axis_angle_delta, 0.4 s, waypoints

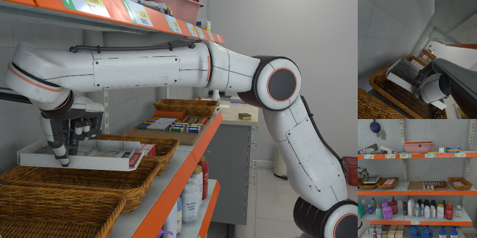R 639 116 119, 14 -29 -95, 15 -94 31, 0, tips 23 58 176, 34 76 178, 13 76 178, -14 61 79, -31 60 72. Base. Camera 223 804 357, 22 -96 -19, -97 -23 1

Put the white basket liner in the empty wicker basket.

position: 0.5 0.9 -0.6; rotation: 0.16 0.08 -0.98 8.0; thumb: 0.5 3.1 -1.4; index: -0.5 -1.7 -0.7; middle: -0.6 -2.0 -1.2; ring: 0.0 0.0 0.0; little: 0.1 0.0 0.0
base: 0.0 0.0 0.0
